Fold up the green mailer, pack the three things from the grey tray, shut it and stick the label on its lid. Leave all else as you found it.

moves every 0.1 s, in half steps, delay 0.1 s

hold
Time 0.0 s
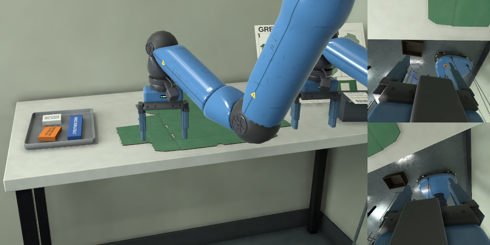C521 R585609534500600500599500511094e634568474 L485609515500600500599500511094e533573456

L500500500507500507500
L500500500519500515500
L501498499519500515500
hold
L500500500503500503500
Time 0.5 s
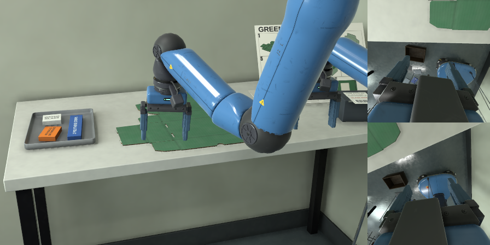C521 R585609534500600500599500511094e634568474 L485609515492599510599507511094e537575450

hold
hold
R500494500 L500496500
R501484499e500486500 L501484499e499486501
R501472499e500470500 L501470499e500470500
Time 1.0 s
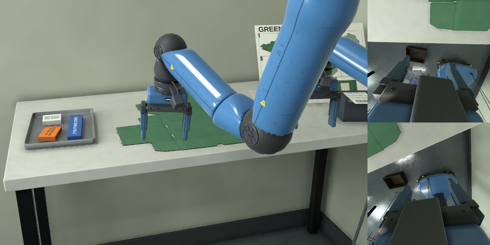C521 R585608534500600500599500511094e634568474 L485608516491599511599508511094e538576450

R501460499e500460500 L500458500e499460501
R500450500e499458501 L501450499e497458503
R500450500e499458501 L500450500e497458503
R500456500e500460500 L500458500e499458501
R500462500e500460500 L500462500e500460500
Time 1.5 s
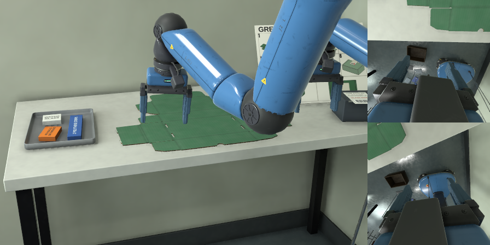C521 R585596534500600500599500511094e634558474 L485596516491599511599508511094e537566450

R500460500e500460500 L500460500e500460500
R501460499e500460500 L500460500e500460500
R501458499e500460500 L500458500e499460501
R500460500e500460500 L500460500e500460500
R500460500e500460500 L500460500e500460500
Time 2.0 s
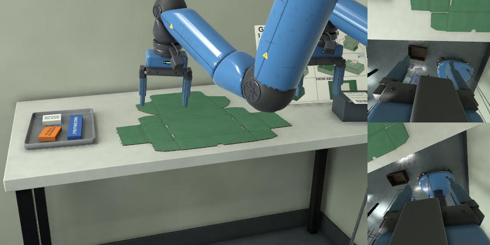C521 R585585534500600500599500511094e634547474 L485585516491599511599508511094e537555450

R500460500e500460500 L501460499e500460500
R500462500e500460500 L501462499e500460500
R500470500e501462499 L500470500e501460499
R501484499e503474497 L500484500e501472499
hold
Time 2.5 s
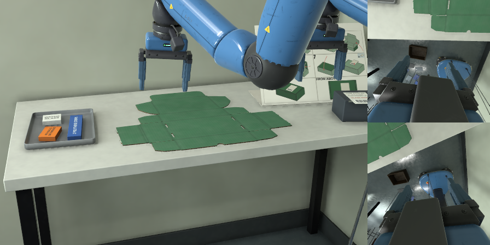C521 R585576534500600500599500511094e634536474 L485576516491599511599508511094e538544450

hold
hold
hold
hold
B501500500
B503502501
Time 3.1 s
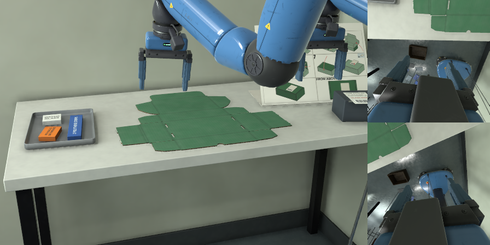C521 R585575534500600500599500511094e634535474 L485576516491599511599508511094e538542450

B507503502
B511505503
B515506504
R497502503 B518508505
B520509506
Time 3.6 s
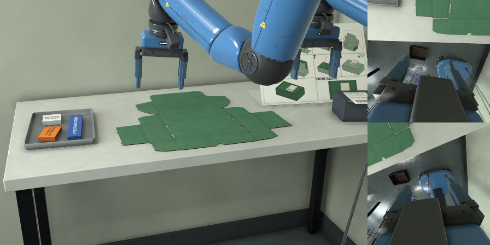C521 R582575537500600500599500512094e631535478 L483575518491599511599508512094e535542453

B523510507
B526511507
B528512508
B530514509
B532515509
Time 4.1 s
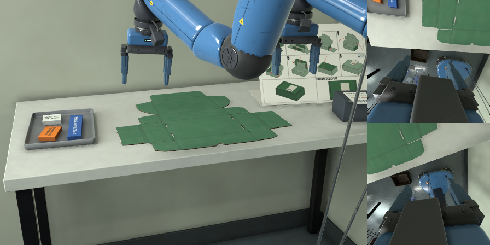C521 R571575549500600500599500515094e622535491 L472575527491599511599508515094e527542464

B534515509
B535515510
B536516511
B537516510
B537516510
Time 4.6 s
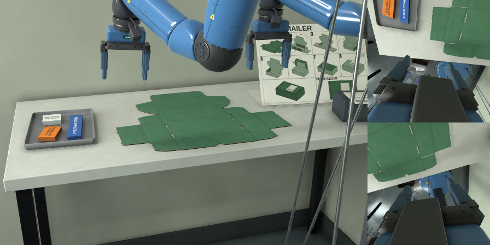C521 R555575566500600500598500519094e609535509 L457576540490599510598508519094e514542478

B537516510
B536516511
B535516510
B534515510
B533514509
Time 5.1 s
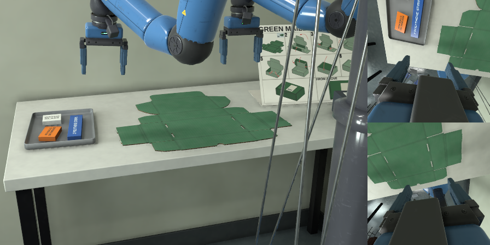C521 R538575582500600500597500522094e594535528 L441576553490599510597508522094e501542493

B530514509
L501498499 B528513508
B526511507
B524510507
B521509506
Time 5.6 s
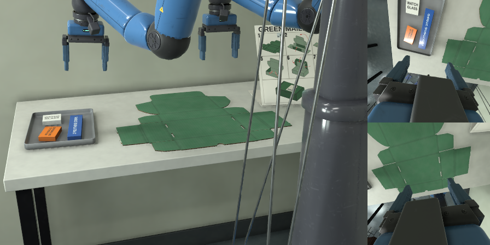C521 R523575595500600500597500526094e581535543 L427576563490599509596508526094e489542505

B518508505
B514506504
R501498499 B511505503
B507503502
B504502501
